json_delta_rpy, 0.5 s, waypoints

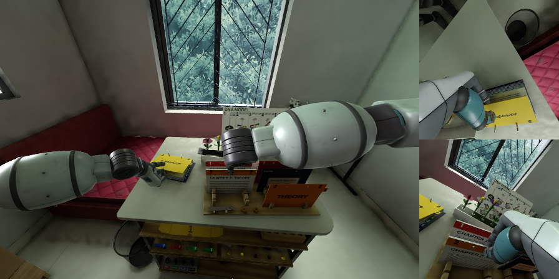R 667 -91 159, 10 -3 -99, 95 -29 11, 0, tips 21 49 153, 25 68 155, 9 54 88. L 776 236 64, 93 -22 -30, 35 25 90, 3, tips 21 -41 153, 24 -75 155, 9 -54 86. Base. Head 0 32. Camera 243 0 569, 85 0 -53, 0 -100 0

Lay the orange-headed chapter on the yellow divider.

{"right": {"position": {"x": 0.5, "y": -0.2, "z": 39.0}, "rotation": {"roll": 0.1, "pitch": -0.1, "yaw": 0.4}, "thumb": {"thumb_x": 2.0, "thumb_y": 10.1, "thumb_z": -2.9}, "index": {"index_x": 2.2, "index_y": -8.7, "index_z": -3.2}, "middle": {"middle_x": 0.0, "middle_y": 0.1, "middle_z": -8.0}}, "left": {"position": {"x": -13.0, "y": 2.9, "z": -3.0}, "rotation": {"roll": 1.5, "pitch": 5.7, "yaw": 0.1}, "grip": 0.00, "thumb": {"thumb_x": 0.0, "thumb_y": -2.0, "thumb_z": 1.0}, "index": {"index_x": 0.2, "index_y": 0.9, "index_z": 0.4}, "middle": {"middle_x": 0.0, "middle_y": 0.3, "middle_z": 5.4}}, "base": {"forward": -0.6, "left": 0.2, "turn_left": 0.0}, "head": {"pan": -0.1, "tilt": 0.2}}
